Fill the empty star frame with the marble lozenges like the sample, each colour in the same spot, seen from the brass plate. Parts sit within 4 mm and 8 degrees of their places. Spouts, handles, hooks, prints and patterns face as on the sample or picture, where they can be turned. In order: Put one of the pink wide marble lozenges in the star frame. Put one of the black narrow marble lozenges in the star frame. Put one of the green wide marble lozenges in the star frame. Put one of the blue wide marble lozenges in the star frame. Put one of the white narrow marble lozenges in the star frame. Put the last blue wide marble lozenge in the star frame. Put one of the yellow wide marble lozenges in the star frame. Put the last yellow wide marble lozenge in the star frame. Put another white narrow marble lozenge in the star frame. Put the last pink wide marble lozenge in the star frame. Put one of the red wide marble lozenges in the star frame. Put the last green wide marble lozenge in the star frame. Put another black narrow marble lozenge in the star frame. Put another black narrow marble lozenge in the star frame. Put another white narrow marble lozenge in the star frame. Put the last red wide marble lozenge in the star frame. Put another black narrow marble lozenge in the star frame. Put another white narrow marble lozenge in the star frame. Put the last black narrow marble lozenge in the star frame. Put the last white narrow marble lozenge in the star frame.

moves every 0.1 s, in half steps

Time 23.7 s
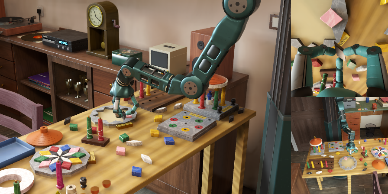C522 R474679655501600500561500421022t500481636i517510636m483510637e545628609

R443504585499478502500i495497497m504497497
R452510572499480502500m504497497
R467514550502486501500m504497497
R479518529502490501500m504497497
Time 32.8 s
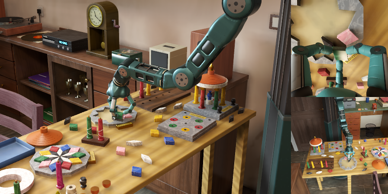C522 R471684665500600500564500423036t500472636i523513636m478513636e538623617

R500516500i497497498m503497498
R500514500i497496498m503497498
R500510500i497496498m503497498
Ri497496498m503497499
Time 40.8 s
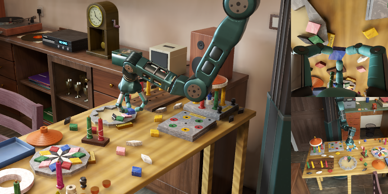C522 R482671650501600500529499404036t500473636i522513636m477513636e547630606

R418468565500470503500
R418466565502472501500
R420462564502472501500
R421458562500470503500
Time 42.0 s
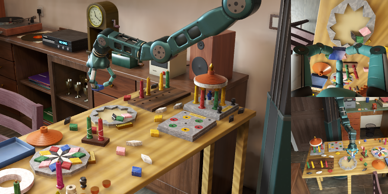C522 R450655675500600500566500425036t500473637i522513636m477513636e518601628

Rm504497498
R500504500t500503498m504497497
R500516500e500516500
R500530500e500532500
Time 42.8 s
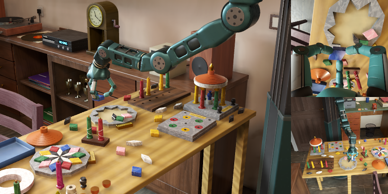C522 R450668675500600500566500424036t500473636i522513636m477513636e518611628

R500542500e500544500
R500542500e500544500
R500542500e500544500
R500542500e500544500
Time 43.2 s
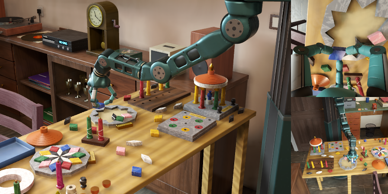C522 R450678675500600500565500424036t500473636i522513636m477513636e518620628

R500536500e500542500
R500526500e500540500
hold
Rm504496498
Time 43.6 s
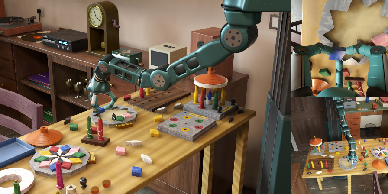C522 R449682676500600500565500424036t500473636i522513636m477513636e518628628

hold
hold
hold
R498506499m504496498
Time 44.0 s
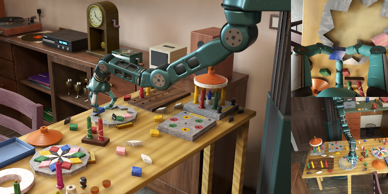C522 R449682676500600500565500424036t500473636i522513636m477513636e518628628

R500512497i496497497m504496497
R500518497m504496497
R500522500m504496497
R500520500m504496498
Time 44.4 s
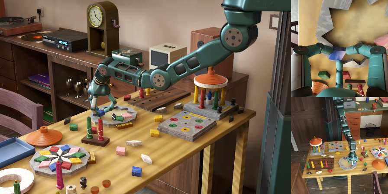C522 R449686675500600500566500424036t500473636i522513636m477513636e518628628

R500516500i496497498m504496498
R498512499i496497498m504496498
R497508500i496497498m504496498
Ri496497498m504496498
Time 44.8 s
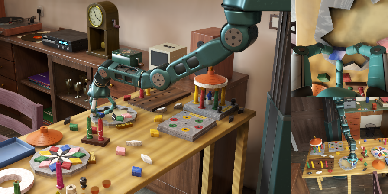C522 R449688675500600500566500424036t500473636i522513636m477513637e517627628

Rm504496498
Rm504496498
Rm504496498
Rt500502499i497498498m503497498
Rt500501500i499499500m501499500
Rt500499500i501500500m499500500
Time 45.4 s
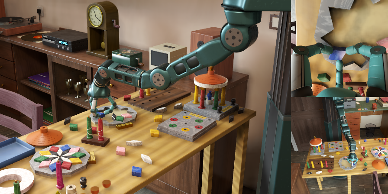C522 R449688675500600500566500424036t500473636i523513636m477513637e517627628

Rt500498500i501501500m499501500
Rt500497500i502501500m498501500
Rt500497500i503502500m497502500
Ri503502500
Rm498501500
hold
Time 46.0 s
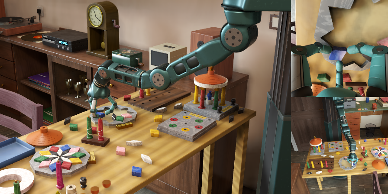C522 R449689675500600500566500424044t500470636i526515636m474515637e517627628

hold
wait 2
R501482498t500502500i499500500m501499499
R505464491500498500500t500504499i496498499m504498498
R518462466500494500500t500502500i499500500m501499500
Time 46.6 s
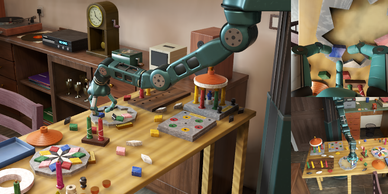C522 R449685675500600500566500425041t500471636i526515636m475514636e518629628

R533472437500492500500t500503499i497498499m503498499
R545484413500490500500t500499501i500500501m499500501
R551492402500490500500
R555498398498490499500
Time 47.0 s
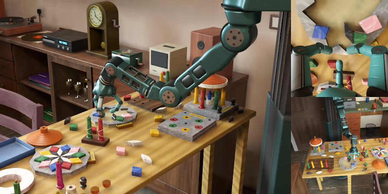C522 R458681658499600501571501429039t500472637i524514636m476514636e527643618

R555500398498490499500
R555502398498488499500
R554502399498488499500
R554502397500488497500
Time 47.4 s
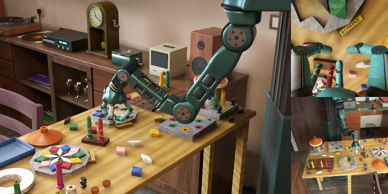C522 R470680637499600500576501435040t500472637i524514637m476514636e539653606

R554502397500490497500
R554502397498490499500
R554500399498488499500
R554500399498488499500
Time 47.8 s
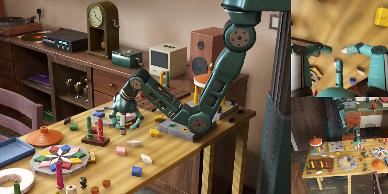C522 R481680615499600501581501442040t500472637i524514637m476514636e551659597

R554502399498490499500
R554502399498490499500
R553504401498488499500
R548508410498490499500
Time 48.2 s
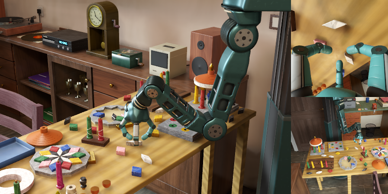C522 R493681594499600501586501449040t500472637i524514637m476514636e562662591

R540514422498492499500
R527520445498494499500
R515524469498494499500
R506516487
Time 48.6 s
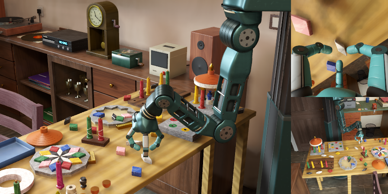C522 R499685582499600501588501453040t500472637i524514637m476514636e568663590

hold
R500500500
hold
R500502500t500503500i498499500m502499500
R499508502t500502499i498499499m502499499
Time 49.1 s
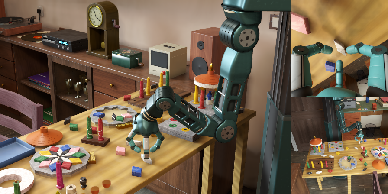C522 R500686581500600500589500454038t500473637i524514637m476514636e569663590

R500514503498502499500t500504498i495497498m505497498
R500520503t500500499i499500500m501500500
R499522502500500500500t500501499i498499499m502499499
R500518500t500500501i500500501m500500501
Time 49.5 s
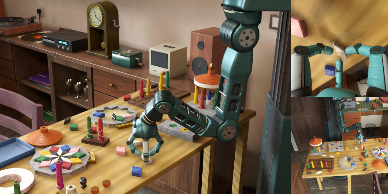C522 R499690582500600500588500453033t500475635i521512635m479512635e570663590

R500512500i498499500m501499500
R500506500t500503499i496497498m504498498
Rt500500501i501500501m500500501
Ri502501501
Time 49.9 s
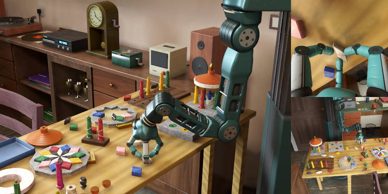C522 R499691582500600500588500453030t500476636i519511635m480511635e571663591

Rt500499501
Rt500503500i498499501m502499501
Rt500506500i496498500m504498500
Rm505497500
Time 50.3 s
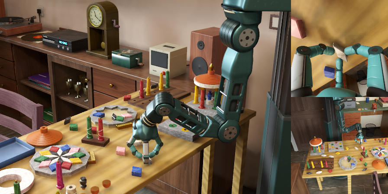C522 R499691582500600500588500453026t500479637i519511637m482511637e571663591

Rt500504500i495497500m505497500
Rt500504500m505497500
Rt500499499i499499499m501499499
Rt500501498i496498497m504498497
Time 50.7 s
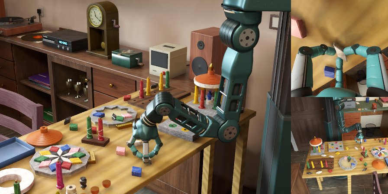C522 R499691582500600500588500453022t500481637i518510637m484509638e571663591

R500502500t500502497i495497496m505497495
R500498500t500501499i497498498m503498497
R500482500
R499464504500502500500
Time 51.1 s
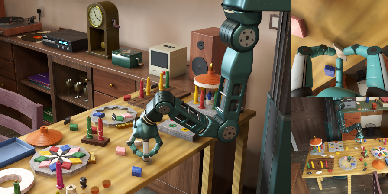C522 R499688582500600500588500453022t500481636i518510637m484509637e571663591

R493452525500506500500
R482450550500508500500
R472460575500510500500
R467476594501512498500
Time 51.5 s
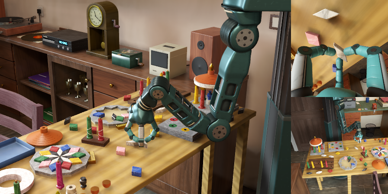C522 R495679594500600499585500447022t500481636i518510637m484509637e563662590

R463490602501512498500
R462496603500512500500
R463500602502512501500
R465500603502512501500i496498497m504498497
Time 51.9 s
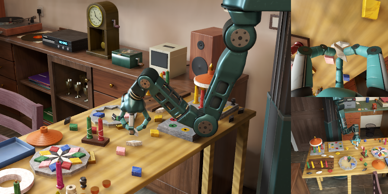C522 R487679616500600499580499440022t500481636i518510636m484509637e554660596

R463500602502512501500t500501499i495497497
R463500602502512501500
R462500603503512500500
R463500602502512501500
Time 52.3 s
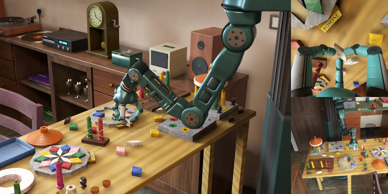C522 R479679638501600500574499433022t500481636i517510636m484509637e545657605

R463498602502512501500
R463498602502512501500
R463500602502512501500
R463500602502514501500
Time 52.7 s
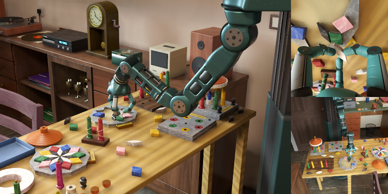C522 R471679660500600499568499427022t500481636i517510636m484509637e536649616

R463500602502514501500
R462500600502512501500
R465504590502510501500
R471508577502510501500
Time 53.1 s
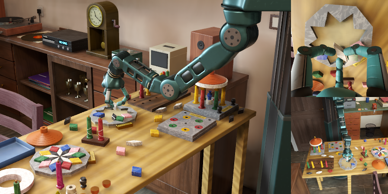C522 R464679681500600499561499421022t500481636i517510636m484509637e528638628

R479514555502508501500
R486516533502504501500
R493514512
R497508503i496498498m504498498
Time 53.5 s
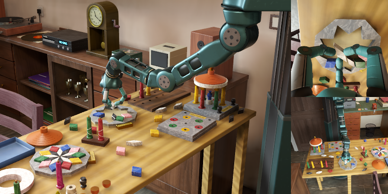C522 R462682687500600499559499419022t500481636i517510636m484509637e524631633

R498504499i497498499m503498498
hold
hold
Ri497498498
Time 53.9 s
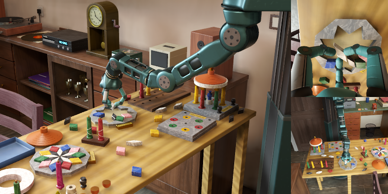C522 R461683687500600500559500419022t500481636i518510636m484509637e524632633

hold
R499504502500498500500
R499512502500494500500
R499518502
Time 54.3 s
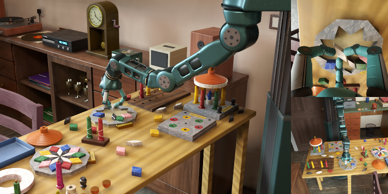C522 R461684687500600500561500421022t500481636i518510636m484509637e524631633

R500522500
R500520500
R500516500
R500510500
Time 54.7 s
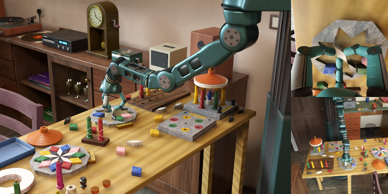C522 R461688687500600500561500421022t500481636i518510636m484509637e524632633

R500506500
hold
hold
Rt500500501m502499498
Rt500500501i499500500m501500500
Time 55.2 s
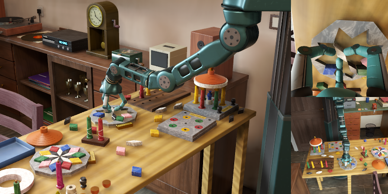C522 R461689687500600500561500421022t500481636i518510636m484509637e525632633

Rt500499500i501500500m499500500
Rt500498499i501501500m499501500
Rt500497499i502501500m498501500
Rt500497500i503501500m497502500
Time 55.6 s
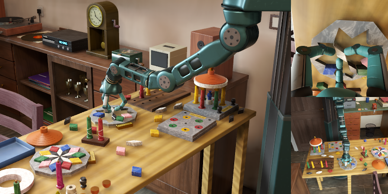C522 R461689687500600500561500421026t500479635i519511636m482510637e525632633

Rm497502500
Rt500498501m497502500
hold
hold
hold
